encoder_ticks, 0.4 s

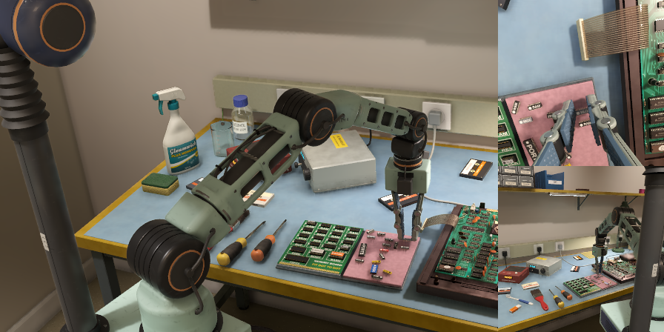R joints 10 62 4 57 -4 61 -25, 680 -99 868, 0 0 -100, 32 -95 0, 19. Torso joints 377. Base. Camera -585 -769 1815, 65 60 -46, 63 -77 -10
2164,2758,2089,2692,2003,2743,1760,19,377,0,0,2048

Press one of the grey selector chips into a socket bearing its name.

2131,2698,2087,2780,2006,2715,1803,0,377,0,0,2048
